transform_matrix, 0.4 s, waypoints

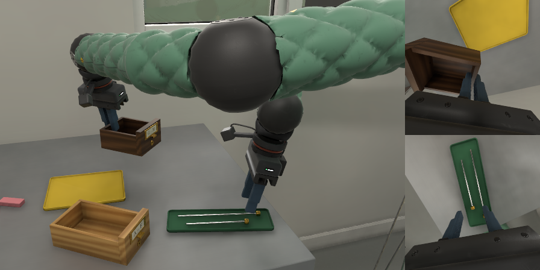R 442 490 66, 19 14 -97, 59 -80 0, 45. L 848 496 143, 6 -25 -97, 98 21 0, 8. Camera 143 1114 517, 51 -76 -40, -83 -56 1
right matrix: 0.783 0.593 0.185 0.442 0.578 -0.805 0.135 0.490 0.229 0.001 -0.973 0.066; gripper: 0.045
left matrix: -0.199 0.978 0.055 0.848 0.945 0.207 -0.255 0.496 -0.260 0.001 -0.965 0.143; gripper: 0.008

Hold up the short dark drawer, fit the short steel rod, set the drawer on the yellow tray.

right matrix: 0.778 0.600 0.183 0.435 0.585 -0.800 0.135 0.487 0.227 0.002 -0.974 0.032; gripper: 0.019
left matrix: -0.200 0.978 0.052 0.848 0.945 0.206 -0.255 0.496 -0.260 -0.002 -0.966 0.144; gripper: 0.000
